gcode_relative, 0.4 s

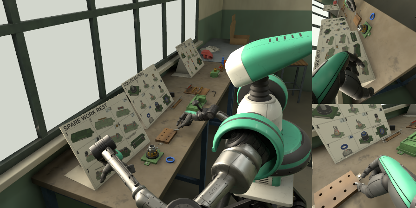R 449 -315 47, 60 38 -70, 58 -81 5, 6, tips 15 32 124, 15 62 126, 7 44 75, -10 40 66, -21 39 60. L 496 283 147, 42 6 -91, -2 100 6, 39, tips 15 -10 125, 15 -83 126, 6 -44 74, -10 -40 66, -22 -39 59. Base. Camera -14 896 782, 40 -81 -42, -90 -43 -3

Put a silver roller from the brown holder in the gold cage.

T1 G91 G1 X0.5 Y0.2 Z-9.3 A0.0 B0.0 C0.0 S6.1
T2 G91 G1 X0.0 Y0.0 Z0.0 A0.0 B0.0 C0.0 S38.6
